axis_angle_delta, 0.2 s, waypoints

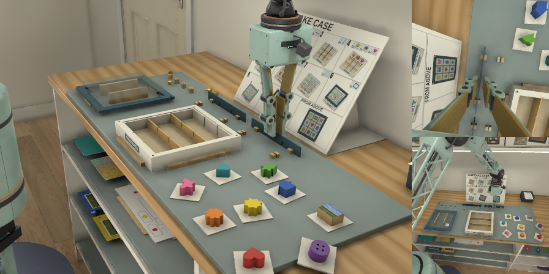R 216 -802 56, 0 0 -100, -77 64 0, 15. Base. Camera -879 -1059 546, 84 33 -43, 37 -93 0

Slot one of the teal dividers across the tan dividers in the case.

position: 0.0 0.0 -0.9; rotation: -0.94 -0.33 0.00 0.6; gripper: 1.4
base: 0.0 0.0 0.0
